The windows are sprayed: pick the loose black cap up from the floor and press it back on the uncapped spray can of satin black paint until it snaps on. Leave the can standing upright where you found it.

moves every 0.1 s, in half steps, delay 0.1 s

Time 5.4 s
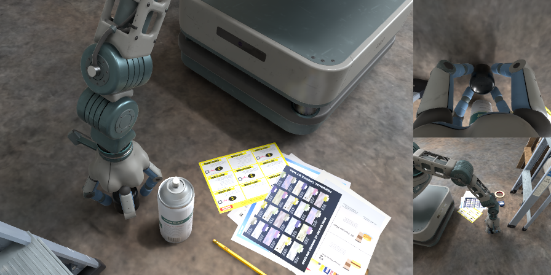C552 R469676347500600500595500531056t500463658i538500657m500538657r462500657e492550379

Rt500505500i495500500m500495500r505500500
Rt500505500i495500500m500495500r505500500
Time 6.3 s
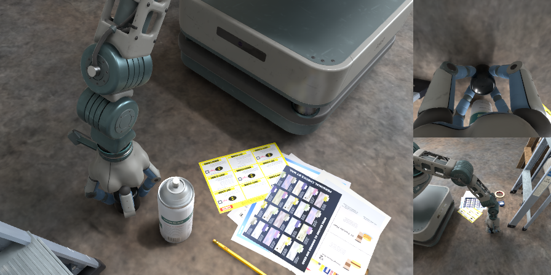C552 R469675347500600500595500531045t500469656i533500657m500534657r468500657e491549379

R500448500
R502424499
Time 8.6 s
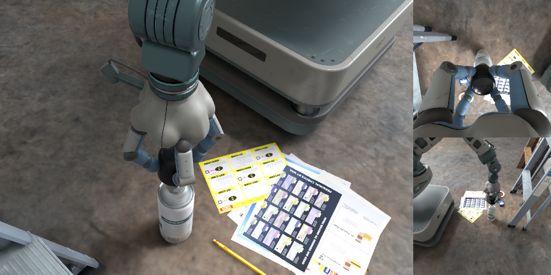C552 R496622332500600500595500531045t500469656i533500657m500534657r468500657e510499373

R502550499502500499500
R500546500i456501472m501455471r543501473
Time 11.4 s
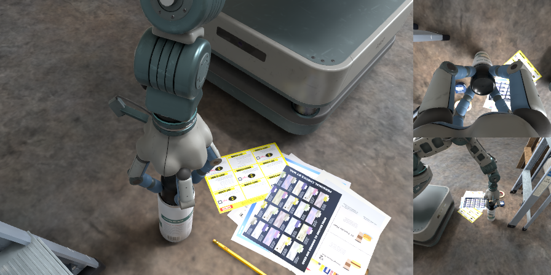C552 R496637333501600501595499531045t500469656i533500657m500534657r468500656e508511368

hold
hold
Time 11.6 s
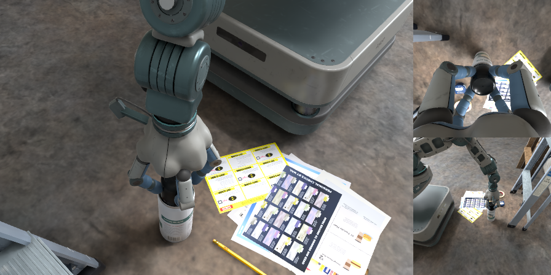C552 R496638333501600501595499531046t500469656i533500657m500534657r468500657e508511368

Rt500522489i466500482m500465482r534500482
Rt500508498i488500496m500487496r512500496
R500500500t500499500i501500500m500501500r499500500
Rt500497500i503500500m500503500r497500500
Rt500496500i505500500m500505500r495500500
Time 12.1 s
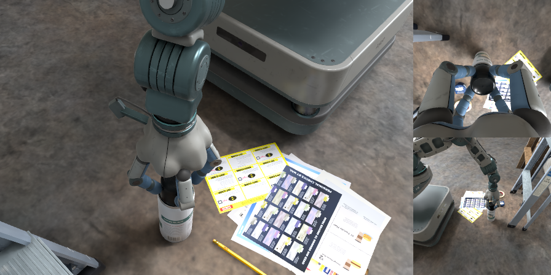C552 R496637333501600501595499531050t500467657i535500657m500536657r466500657e508511368

Rt500486500i513500500m500513500r487500500
Rt500486500i514500500m500511500
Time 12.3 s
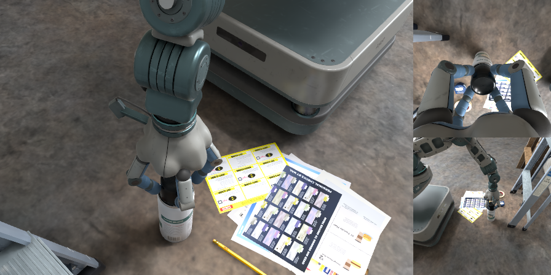C552 R496638333501600501595499531059t500463657i539500657m500540657r462500657e508511368

Rt500490500i508500500m500507500
Rt500497501i502500500
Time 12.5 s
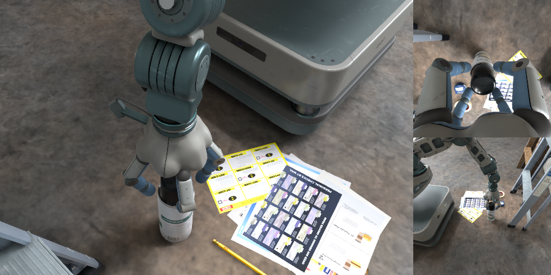C552 R496638332501600501595499531075t500453657i548500657m500547657r454500657e508511368

hold
R500496500
R500478500
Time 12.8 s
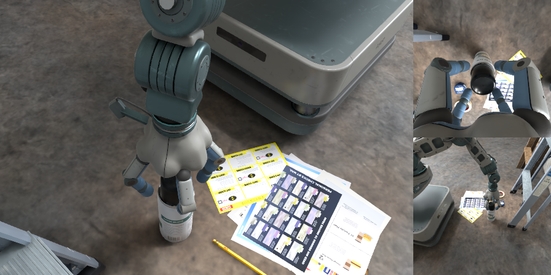C552 R496638333501600501595499531075t500453658i547500657m500547657r453500657e508511368

R501458502
R502436503491500504500
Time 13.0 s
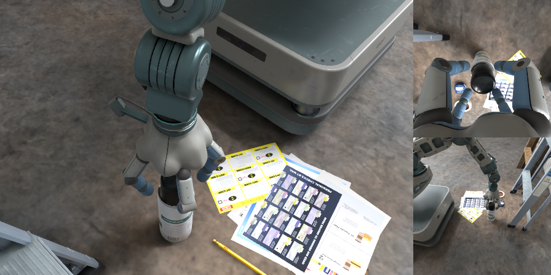C552 R496636332501600501595499531075t500453658i547500657m500547657r453500657e508510368

R503426508482500509500
R506432511474500515500
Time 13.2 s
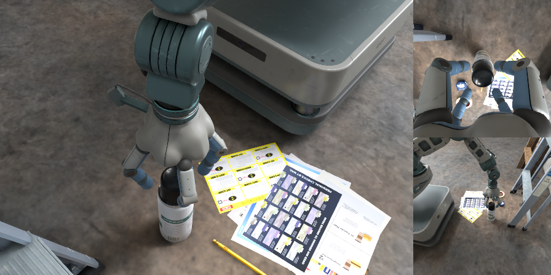C552 R496630333500600498595501531075t500453658i547500657m500547657r453500657e509504371

R506448515469500515500
R512460519468500517500
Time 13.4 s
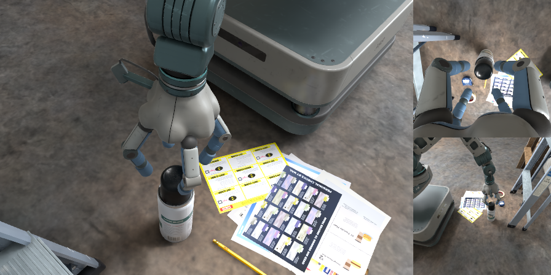C552 R497621334493599486595511530075t500453658i547500657m500547657r453500657e513492378

R511466524468500517500
R515474526468498517500
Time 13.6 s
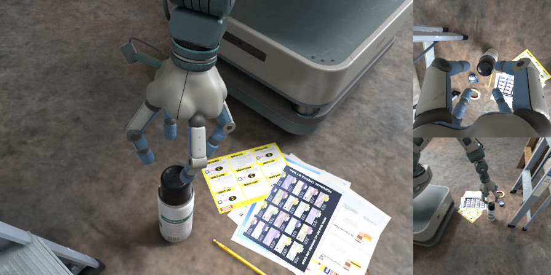C552 R497616336487596474594520528075t500453658i547500657m500547657r453500657e515487381

R511480529469500515500
R513486525472500513500
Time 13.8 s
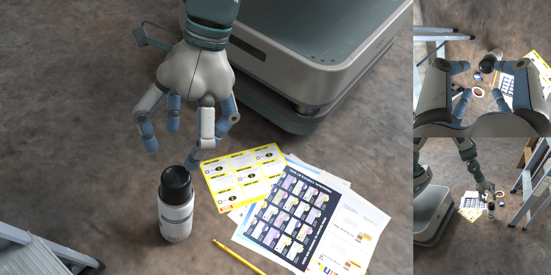C552 R498614338483592465592527527075t500453658i547500657m500547657r453500657e516486382

R512488519478500511500
R507494510488500507500
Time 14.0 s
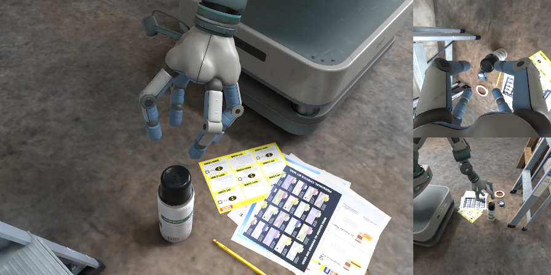C552 R500612341477586454591536523075t500453658i547500657m500547657r453500657e520485382

hold
hold
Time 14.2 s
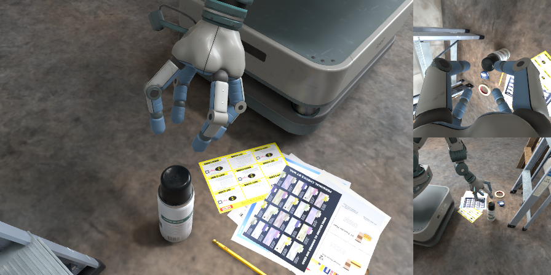C552 R500611341476584451590538521075t500453658i547500657m500547657r453500657e521485381

hold
R500500500
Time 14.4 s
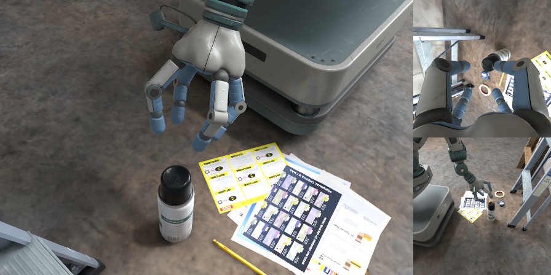C552 R500611341476584451590538521075t500453658i547500657m500547657r453500657e521485381

hold
hold
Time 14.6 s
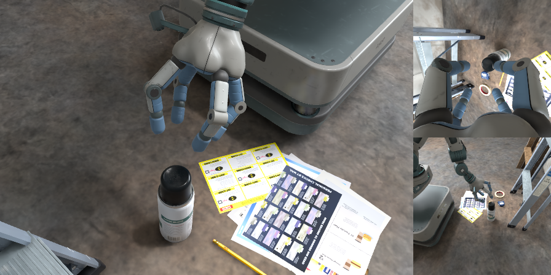C552 R500611341476584451590538521075t500453658i547500657m500547657r453500657e521485381

hold
hold
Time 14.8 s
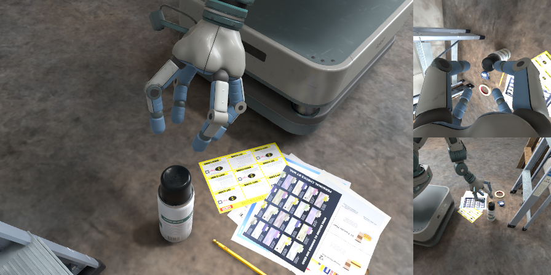C552 R500611341476584451590538521075t500453658i547500657m500547657r453500657e521485381

hold
hold
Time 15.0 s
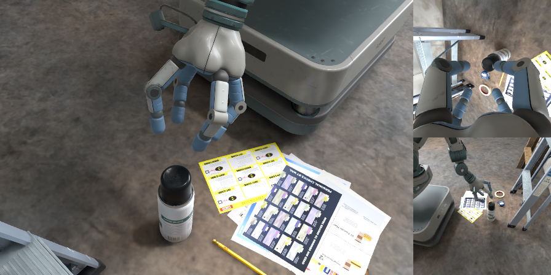C552 R500611341476584451590538521075t500453658i547500657m500547657r453500657e521485381

done
